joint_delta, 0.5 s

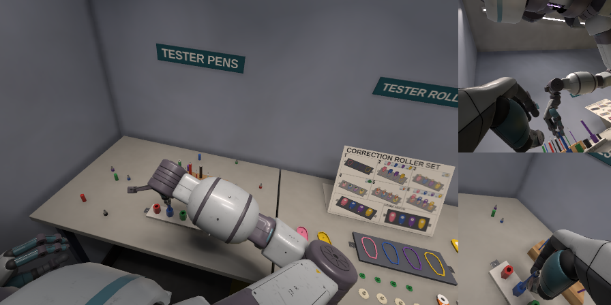R joints 76 41 -68 131 33 -82 57, 574 -10 957, 5 3 -100, 92 39 5, 1, tips 22 43 153, 24 72 155, 9 56 79. L joints -36 9 16 137 147 -50 -123, 293 177 966, 78 -57 -26, -21 15 -96, 30, tips 22 -33 154, 30 -83 155, 6 -84 154. Torso joints 487. Base. Camera 74 -304 1598, 79 13 -60, 23 -97 8

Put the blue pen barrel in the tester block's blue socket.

R523497508506525480506509t500492500i499508500m500499503 L500500500500500500500501t500500500i500500500m500500500 B500500500
